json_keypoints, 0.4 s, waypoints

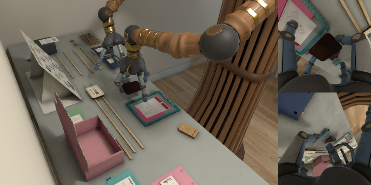R 497 -337 83, -2 53 -85, -3 85 53, 34, tips 0 -27 178, 146 0 157, 0 26 179, -143 0 160. L 533 -129 69, 0 0 -100, 100 3 0, 99, tips 0 60 179, 116 0 177, 0 -60 178, -116 0 177. Base. Camera 988 649 744, -42 -66 -62, -86 52 3
{"right": {"points": [499.6, -401.0, 184.9, 497.7, -359.8, 69.0, 496.2, -314.1, 97.8], "thumb": [0.0, -27.2, 178.5], "index": [146.0, 0.0, 157.5], "middle": [0.0, 26.5, 178.9], "ring": [-143.5, 0.0, 159.9]}, "left": {"points": [532.2, -129.1, 189.2, 592.4, -127.4, 69.4, 473.0, -131.5, 69.0], "thumb": [0.0, 59.6, 178.6], "index": [115.5, 0.0, 177.4], "middle": [0.0, -59.5, 178.3], "ring": [-115.6, -0.1, 177.2]}, "base": [0.0, 0.0, 0.000]}

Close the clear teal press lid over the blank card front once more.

{"right": {"points": [497.5, -365.7, 161.5, 495.9, -324.9, 45.5, 494.4, -279.1, 74.2], "thumb": [0.0, -27.6, 178.4], "middle": [0.0, 26.5, 178.8], "ring": [-146.8, 0.0, 156.6]}, "left": {"points": [565.9, -24.5, 214.4, 618.0, -22.5, 94.3, 513.2, -26.0, 94.5], "thumb": [0.0, 38.4, 172.6], "middle": [-0.9, -28.8, 169.6], "ring": [-115.9, -0.1, 177.0]}, "base": [0.1, 0.1, 0.000]}
